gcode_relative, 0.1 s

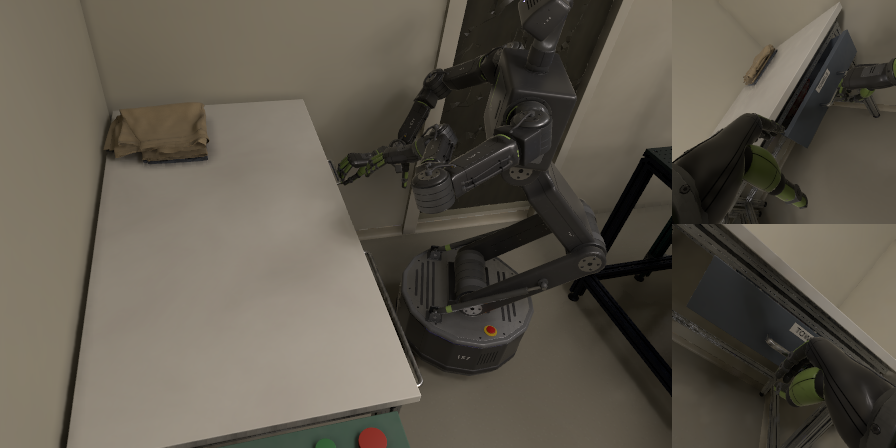R 528 -79 633, 52 26 -82, 75 31 58, 3, tips 15 38 124, 21 56 125, 4 57 126, -13 56 122, -28 58 109. L 381 116 815, 20 9 -98, -97 17 -18, 96, tips 15 11 123, 21 -102 125, 4 -105 125, -12 -105 122, -28 -103 103. Base. Camera 407 1422 1759, 7 -74 -66, -99 -15 6

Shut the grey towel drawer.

T1 G91 G1 X0.1 Y0.3 Z0.1 A0.0 B0.0 C0.0 S4.3
